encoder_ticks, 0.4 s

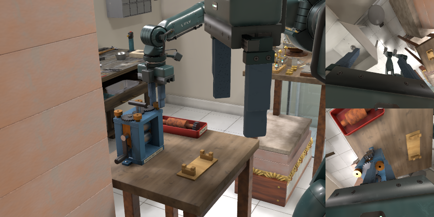R joints 101 61 -112 94 -86 77 -10, 475 -355 164, 0 0 -100, -66 75 0, 24. L joints -27 132 34 84 126 -92 17, 454 382 415, 0 0 -100, 0 -100 0, 110. Torso joints 420. Base. Camera 577 769 561, -10 -93 -35, -99 12 -4
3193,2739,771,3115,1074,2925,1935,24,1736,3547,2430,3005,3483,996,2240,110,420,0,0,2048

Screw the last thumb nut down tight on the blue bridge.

3209,2737,755,3117,1079,2917,2511,0,1735,3547,2430,3003,3483,995,2239,110,419,0,0,2048
